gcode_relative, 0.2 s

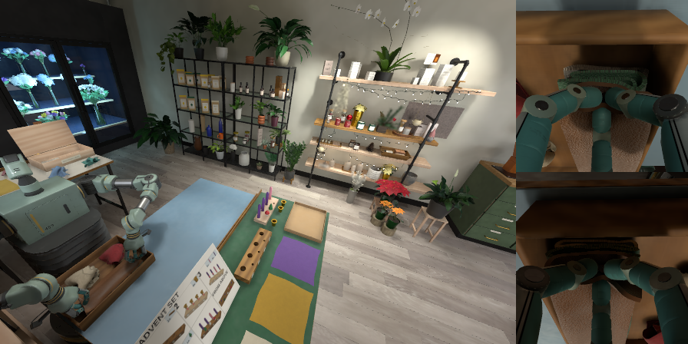R 502 -178 61, 0 22 -98, -86 50 11, 9, tips 0 -13 145, 10 5 145, -11 6 145. L 505 79 60, 0 -21 -98, 87 49 -11, 7, tips 0 12 145, 9 -4 144, -10 -6 145. Base. Camera 1316 -275 1039, -31 80 -51, 92 40 6

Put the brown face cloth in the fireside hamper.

T1 G91 G1 X-0.3 Y-1.5 Z0.0 A-1.9 B-0.2 C0.0 S26.5
T1 M100 (thumb) 0.0 -2.5 0.7
T1 M100 (index) 3.0 1.8 0.8
T1 M100 (middle) -3.9 2.3 1.0
T2 G91 G1 X-0.4 Y1.2 Z0.0 A2.0 B0.1 C0.0 S27.2
T2 M100 (thumb) 0.0 3.4 0.5
T2 M100 (index) 3.7 -2.1 0.6
T2 M100 (middle) -3.6 -1.8 0.5
